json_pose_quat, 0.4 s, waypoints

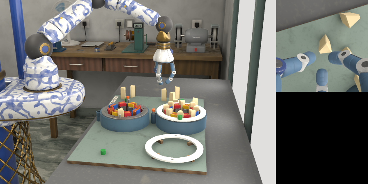R 580 80 109, -1 0 -100, 53 -85 -1, 23, tips 0 -20 147, 17 10 147, -17 9 146. Base. Camera 421 -1359 528, 3 95 -31, 100 -4 -1
{"arm": {"position": [0.580, 0.080, 0.109], "rotation": [0.002, -0.962, -0.274, 0.004], "gripper": 0.023, "thumb": [0.000, -0.020, 0.147], "index": [0.017, 0.010, 0.147], "middle": [-0.017, 0.009, 0.146]}, "base": [0.000, 0.000, 0.000]}

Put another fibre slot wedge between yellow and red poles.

{"arm": {"position": [0.585, 0.086, 0.092], "rotation": [0.004, -0.962, -0.273, -0.002], "gripper": 0.022, "index": [0.017, 0.009, 0.146], "middle": [-0.016, 0.010, 0.146]}}
